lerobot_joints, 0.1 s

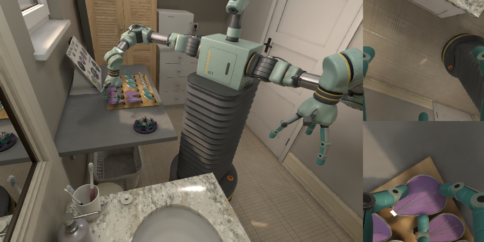R joints 103 72 -119 103 -119 83 -81, 449 -460 53, 9 -5 -99, -2 -100 5, 52, tips 0 -32 146, 30 17 146, -31 17 146. L joints 115 78 -88 104 -140 150 -100, 373 477 276, 0 0 -100, 40 -91 0, 142, tips 0 82 147, 71 -41 147, -71 -41 147. Torso joints 348. Base. Camera 985 470 645, -65 -50 -58, -65 75 9
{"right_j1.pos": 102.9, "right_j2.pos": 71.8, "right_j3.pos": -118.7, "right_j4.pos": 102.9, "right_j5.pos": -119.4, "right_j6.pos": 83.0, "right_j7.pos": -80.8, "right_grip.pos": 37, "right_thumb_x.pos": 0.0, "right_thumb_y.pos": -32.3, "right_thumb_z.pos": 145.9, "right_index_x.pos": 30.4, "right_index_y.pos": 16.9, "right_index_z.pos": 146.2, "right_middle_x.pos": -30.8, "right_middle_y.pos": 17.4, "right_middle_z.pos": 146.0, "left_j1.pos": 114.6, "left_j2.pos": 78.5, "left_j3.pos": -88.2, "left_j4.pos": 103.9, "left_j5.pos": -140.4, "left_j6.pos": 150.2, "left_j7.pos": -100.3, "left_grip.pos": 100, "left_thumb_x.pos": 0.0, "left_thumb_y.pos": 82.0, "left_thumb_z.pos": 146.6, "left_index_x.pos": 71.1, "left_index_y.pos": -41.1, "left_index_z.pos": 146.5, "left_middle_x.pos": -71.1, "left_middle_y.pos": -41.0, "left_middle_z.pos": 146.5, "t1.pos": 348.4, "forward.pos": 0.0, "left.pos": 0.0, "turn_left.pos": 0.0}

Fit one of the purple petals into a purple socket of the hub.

{"right_j1.pos": 102.9, "right_j2.pos": 72.2, "right_j3.pos": -118.7, "right_j4.pos": 104.1, "right_j5.pos": -120.7, "right_j6.pos": 82.5, "right_j7.pos": -79.4, "right_grip.pos": 26, "right_thumb_x.pos": 0.0, "right_thumb_y.pos": -23.8, "right_thumb_z.pos": 143.4, "right_index_x.pos": 15.9, "right_index_y.pos": 9.4, "right_index_z.pos": 141.6, "right_middle_x.pos": -16.3, "right_middle_y.pos": 9.4, "right_middle_z.pos": 141.5, "left_j1.pos": 114.6, "left_j2.pos": 78.5, "left_j3.pos": -88.2, "left_j4.pos": 103.8, "left_j5.pos": -140.4, "left_j6.pos": 150.2, "left_j7.pos": -100.3, "left_grip.pos": 100, "left_thumb_x.pos": 0.0, "left_thumb_y.pos": 82.0, "left_thumb_z.pos": 146.6, "left_index_x.pos": 71.1, "left_index_y.pos": -41.1, "left_index_z.pos": 146.5, "left_middle_x.pos": -71.1, "left_middle_y.pos": -41.0, "left_middle_z.pos": 146.5, "t1.pos": 348.3, "forward.pos": 0.1, "left.pos": -0.1, "turn_left.pos": 0.0}
